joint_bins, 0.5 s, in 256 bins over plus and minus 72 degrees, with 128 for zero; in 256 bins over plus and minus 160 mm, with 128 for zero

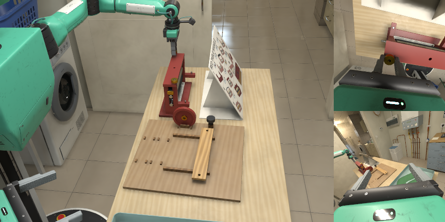R joints -5 47 51 125 -68 75 -20, 430 -426 446, 69 71 -16, 70 -70 -11, 110. L joints 100 84 -107 83 -88 83 -1, 499 674 199, 0 0 -100, 0 -100 0, 29. Torso joints 708. Base. Camera 737 -846 984, -15 79 -60, 99 14 -7

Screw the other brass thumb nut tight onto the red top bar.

128 128 128 128 128 128 128 255 135 128 121 128 129 128 30 42 127 128 128 128
